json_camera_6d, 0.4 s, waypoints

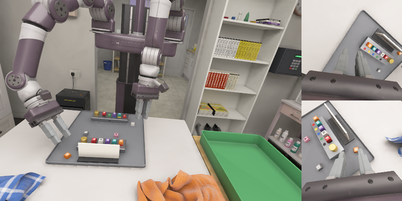R -305 125 546, 53 84 10, -37 33 -87, 31. L -35 58 620, -17 96 23, -85 -2 -52, 21. Base. Camera 433, 13 -91 -39
{"right": {"position": [-0.305, 0.125, 0.546], "rotation": [0.765, -0.424, -0.485, -0.368, 0.331, -0.869], "gripper": 0.031}, "left": {"position": [-0.035, 0.058, 0.620], "rotation": [0.496, 0.290, -0.818, -0.851, -0.024, -0.525], "gripper": 0.021}, "base": [0.000, 0.000, 0.000]}

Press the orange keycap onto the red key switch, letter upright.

{"right": {"position": [-0.286, 0.155, 0.531], "rotation": [0.768, -0.436, -0.470, -0.351, 0.327, -0.877], "gripper": 0.031}, "left": {"position": [0.062, 0.065, 0.595], "rotation": [0.641, 0.216, -0.737, -0.754, -0.001, -0.657], "gripper": 0.021}, "base": [0.000, -0.001, 0.000]}
